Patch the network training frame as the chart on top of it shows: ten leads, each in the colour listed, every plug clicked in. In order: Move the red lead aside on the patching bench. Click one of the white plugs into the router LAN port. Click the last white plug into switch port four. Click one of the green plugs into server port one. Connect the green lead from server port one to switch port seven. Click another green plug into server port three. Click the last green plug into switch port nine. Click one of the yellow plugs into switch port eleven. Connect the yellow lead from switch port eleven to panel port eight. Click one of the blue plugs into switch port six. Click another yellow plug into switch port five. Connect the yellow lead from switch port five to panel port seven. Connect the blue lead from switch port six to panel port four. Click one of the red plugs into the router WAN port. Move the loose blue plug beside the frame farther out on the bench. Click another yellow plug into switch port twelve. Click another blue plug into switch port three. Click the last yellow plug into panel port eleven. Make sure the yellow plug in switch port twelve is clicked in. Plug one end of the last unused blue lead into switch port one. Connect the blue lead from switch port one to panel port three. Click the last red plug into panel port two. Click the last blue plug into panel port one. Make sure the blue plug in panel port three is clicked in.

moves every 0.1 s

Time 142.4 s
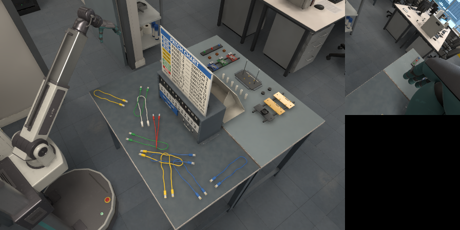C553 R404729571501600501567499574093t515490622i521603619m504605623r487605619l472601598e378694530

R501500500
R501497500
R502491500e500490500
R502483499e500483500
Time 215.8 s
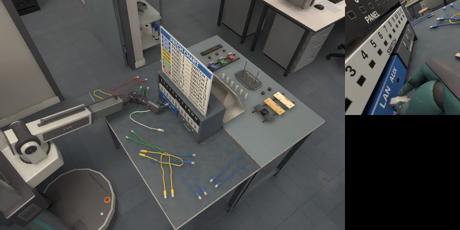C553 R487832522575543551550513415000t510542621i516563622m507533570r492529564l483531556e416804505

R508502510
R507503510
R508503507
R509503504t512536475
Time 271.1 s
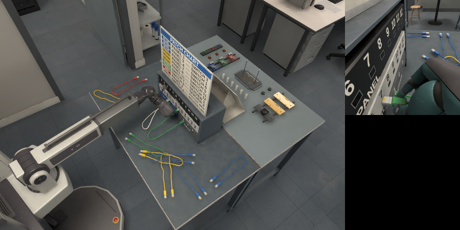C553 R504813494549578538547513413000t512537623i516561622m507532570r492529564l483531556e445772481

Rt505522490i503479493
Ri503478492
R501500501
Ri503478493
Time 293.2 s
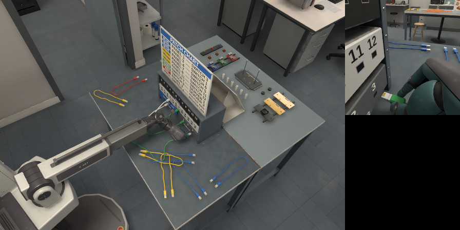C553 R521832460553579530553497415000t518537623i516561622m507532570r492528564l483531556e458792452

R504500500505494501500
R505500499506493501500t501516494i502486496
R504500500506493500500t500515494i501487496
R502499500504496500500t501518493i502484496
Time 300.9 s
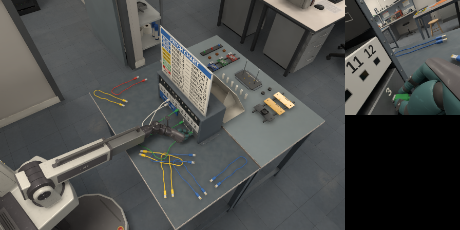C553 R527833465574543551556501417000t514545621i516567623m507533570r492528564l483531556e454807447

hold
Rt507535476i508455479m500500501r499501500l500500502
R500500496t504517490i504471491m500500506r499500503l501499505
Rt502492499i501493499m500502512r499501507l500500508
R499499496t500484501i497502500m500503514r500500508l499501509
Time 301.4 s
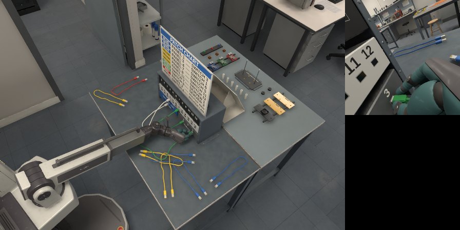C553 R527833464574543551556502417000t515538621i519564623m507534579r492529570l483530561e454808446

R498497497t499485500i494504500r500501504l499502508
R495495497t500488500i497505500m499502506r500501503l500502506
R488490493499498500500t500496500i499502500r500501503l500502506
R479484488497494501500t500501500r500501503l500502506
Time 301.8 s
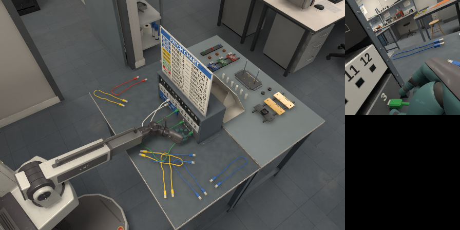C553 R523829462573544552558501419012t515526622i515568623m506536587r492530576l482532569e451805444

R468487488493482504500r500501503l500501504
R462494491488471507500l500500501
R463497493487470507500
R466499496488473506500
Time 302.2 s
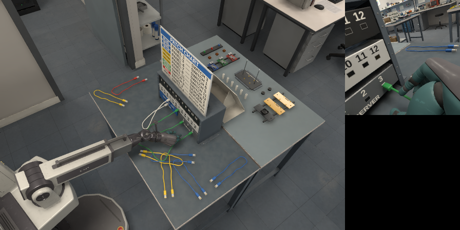C553 R506827458546559566584495446010t515528622i515568623m506537587r492531578l481532571e439797426

R469501497488474505500l501500500
R471501498489475503500
R472500498491475502500
R472501498491475502500
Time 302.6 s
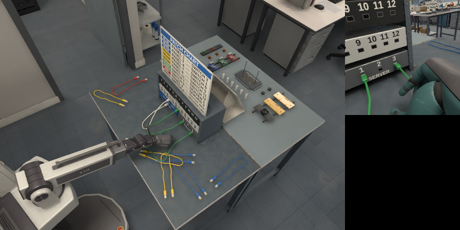C553 R493827457522570568597493476010t515528622i515568623m506537587r492531578l482532571e434792415

R471502497492474500500
R470502498494472500500
R468503497494469500500
R464503497495465499500
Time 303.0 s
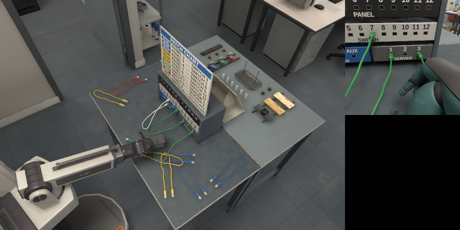C553 R476829455492579561597491524010t515528622i515568623m506537587r492531578l482532571e433789405

R461503496495462499500
R460502495495460500500
R460503495495460501500
R460503495494460501500
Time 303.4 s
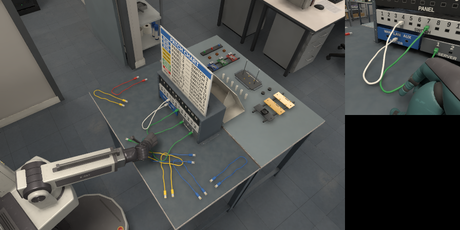C553 R457831452463584541568494573010t515528622i515568623m506537587r492531578l482532571e436788400

R461503496494462500500
R465503496495466500500
R473502497496474501500
R487501499498486501500
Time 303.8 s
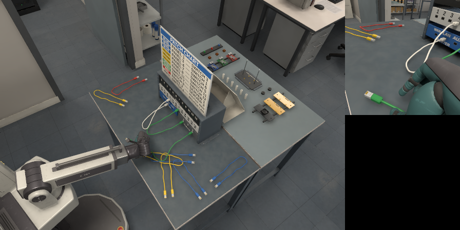C553 R443832450452586516531500595010t515528622i515568623m506537587r492531578l482532571e439786404

hold
hold
hold
hold
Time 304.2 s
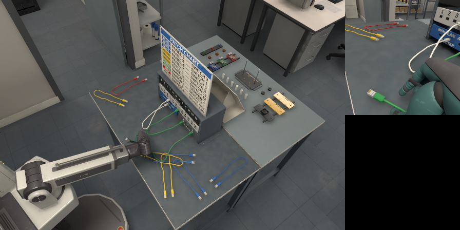C553 R443832450451586515529500596010t515528622i515568623m506537587r492531578l482532571e440787404

R493507506500503501500
R484513512500506500500
R481515515500507500500
R482515515500507500500
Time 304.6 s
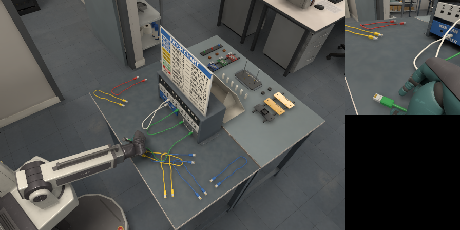C553 R436837455452586519537500593010t515528622i515568623m506537587r492531578l482532571e433790406

R486518512500505500500
R490520508500504500500
R495515504
R499508501
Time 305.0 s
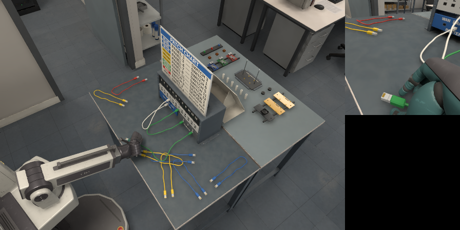C553 R432844458453586521541500591010t515528622i515568623m506537587r492531578l482532571e427796408

R501503500
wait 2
Rt499502501i500498500
Rt499503501i500496500
hold
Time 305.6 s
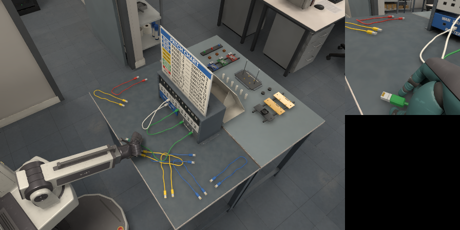C553 R433844457453586521541500591007t516529622i515565623m506537587r492531578l482532571e427796408

Rt499505500i501496499
Rt499505499i501495499
Rt499506500i500499500
Ri499503501
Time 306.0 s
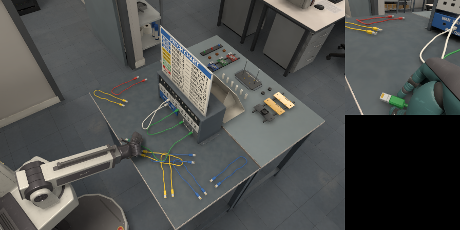C553 R433844457453586521541501591005t516530623i516562622m506537587r492531578l482532571e427796408

Rt499507499i499502500
Rt499508499i500498500
Rt499508499i500499500
Rt499508499i500501500
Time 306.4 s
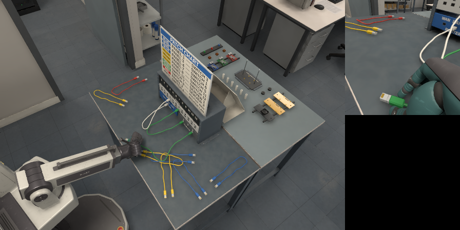C553 R433844457453586521541501591004t516530624i516563622m506537587r492531578l482532571e427796408

Rt499509499i500499500
Rt499510498i501496499
Rt499511498
Rt499511498
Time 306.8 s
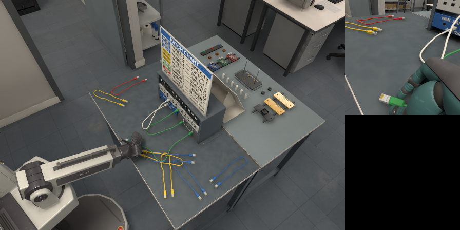C553 R433844457453586521541501591001t517532624i516560622m506537587r492531578l482532571e427796408

Rt498508498i499506501
Rt500517493i500498499m500499498r500500498l501500498
Rt501528487i502484495m501498496r500499496l501499496
Rt503533482i505473490m501498496r500499496l502499496
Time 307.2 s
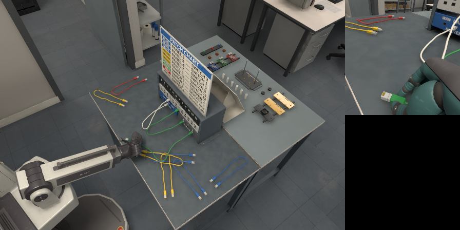C553 R432844457453586521541501591000t517539622i516562622m506535585r492531576l482532568e427796409

Rt502529485i505472490m500498496r500499496l502499496
R501502501t502528485m500498496r500499496l502499496
R501504501i505473489m500498496r500499496l501499496
R501501501m500499496r500499496l501499496
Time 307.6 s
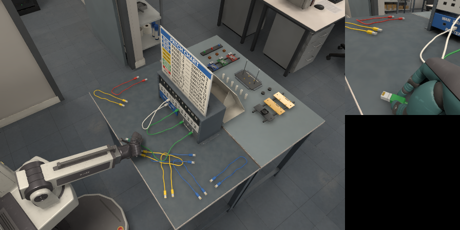C553 R433844457453586521541500591000t518539622i516562622m506533580r492529572l484530563e427796408

R500496501t501528485i505473489m500499496r500499496l501499496
R500487501m500499496r500499496
R501478500t500521490i503480493m500499496r500499496l500500498
R501478500t500512495i502489497m500499496r500499496
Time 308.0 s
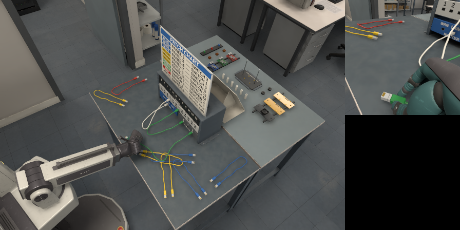C553 R432838458453586521541500591000t516539622i516562622m506532576r492528568l484530559e426792408

R501482500m500499496r500500496l500501499
R501488500m501499496l500501499
Rt500511496
R501499501m500500497r499500497l500501499
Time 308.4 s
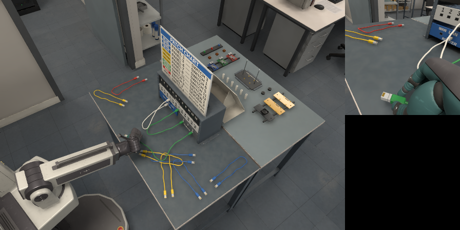C553 R432833457453586521541500591000t516539622i516563622m507532572r492528565l483531557e426787408

Rm500501498
hold
hold
R511492504495506503500
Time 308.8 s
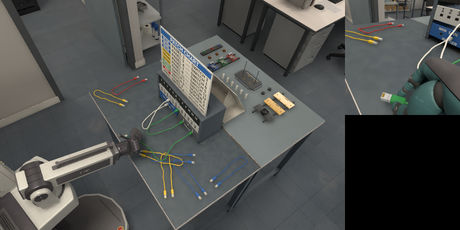C553 R433833458453586521542501591000t516538622i516562622m507532570r492528564l483531556e426787408

R521483508489513505500
R526478509485519505500t501514495i501487497r500501499l501500501
R527476509484523505500t502517493i502484495
R526475509484524504500t502519491i503480494
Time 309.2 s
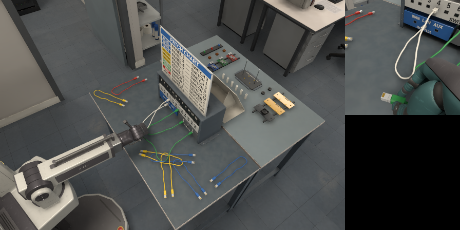C553 R444823461451586517566524572000t516539622i516562622m507532570r492529564l483531556e431776416

R525475509484525503500t503522489i504477492
R525476508484525502500t503525488i504475491
R525476508484525502500t504527486i505471489
R525476508484525502500i504471488
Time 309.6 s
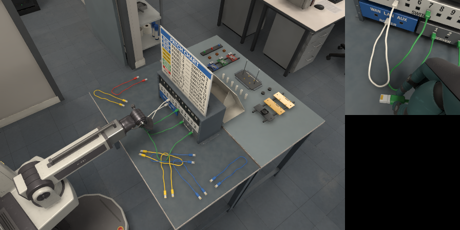C553 R453813464453587515583538540000t515539622i520562623m507533570r492529564l483531556e435762428

R525477508485526502500i501471488
R527481508488526499500t506527486
R529486507492526495500
R529494505496526490500
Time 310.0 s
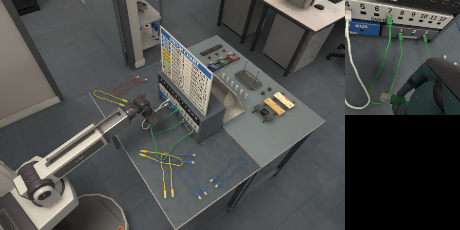C553 R467804468463591519592539493000t516539622i517562622m507533570r492529564l483531556e440752440

R529500504500526486500
R529503504502525483500
R529504504502525483500
R529505505502525483500
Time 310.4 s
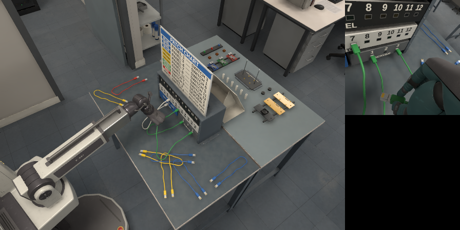C553 R481805470494595530589518458000t516539622i517562622m507533570r492529564l483531556e439755446

R530506505502525483500
R530505505501525483500
R529506506501524483500
R530507507502524483500
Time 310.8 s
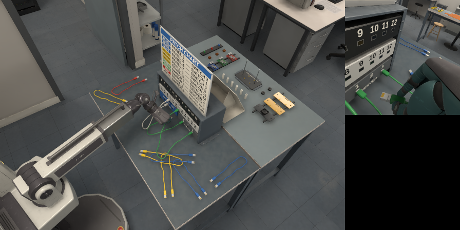C553 R493807472524593529573502432000t516539622i517562622m507533570r492529564l483531556e440763457

R532509508502524484500
R534515513501518487500t506527486
R531519515501511492500
R519513510500505496500
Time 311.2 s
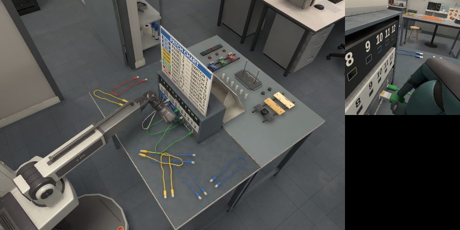C553 R508812477547585522552493415000t518539622i517561622m507533570r492529564l483531556e449773470

R507505502500502499500
Rt502524488i503475490
Rt500516493i501484495m500500499
Rt500511496i500489497
